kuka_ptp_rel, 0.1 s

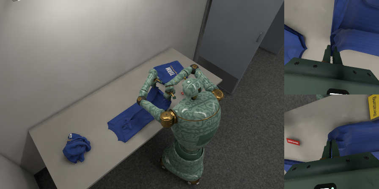R joints 116 3 -95 109 -114 106 58, 374 31 912, 2 -10 -99, -21 97 -11, 5. L joints 88 17 -61 80 121 -132 -63, 585 75 908, 2 -11 -99, -21 97 -11, 8. Torso joints 216. Base. Camera -501 737 2342, 57 -27 -77, -46 -89 -3

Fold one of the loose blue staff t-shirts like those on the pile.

R: PTP_REL {A1 1.63, A2 -2.33, A3 0.51, A4 -2.41, A5 1.12, A6 1.65, A7 -1.01}
R: GRIP(0.0)
L: PTP_REL {A1 0.71, A2 1.94, A3 0.51, A4 1.51, A5 1.84, A6 -0.20, A7 0.11}
L: GRIP(6.1)
